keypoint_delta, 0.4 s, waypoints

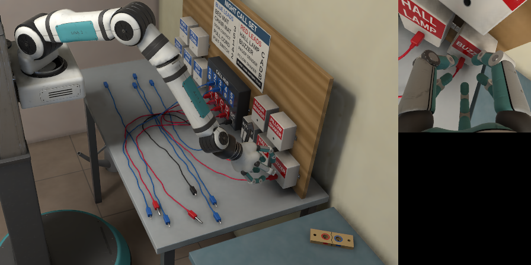R 266 1093 1272, 71 64 29, 17 24 -96, 49, tips 0 -33 147, 32 -10 146, 19 26 147, -19 27 146, -31 -11 147. Base. Camera 1201, 3 60 80, 100 -5 0

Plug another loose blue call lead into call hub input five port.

R450469515527512433479510442t500500500i500500500m500500500r500500500l500500500 B500500500
